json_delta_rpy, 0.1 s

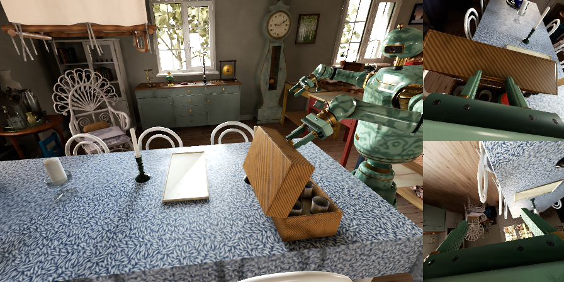R 532 -179 359, 74 20 -64, -27 96 -1, 109. L 549 568 343, 74 34 -58, 42 -91 1, 50. Base. Camera 613 1296 683, 30 -84 -44, -95 -32 -3

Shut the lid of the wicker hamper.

{"left": {"position": {"x": -2.4, "y": -1.5, "z": -1.0}, "rotation": {"roll": 0.2, "pitch": -0.3, "yaw": 0.0}, "grip": 0.43}}
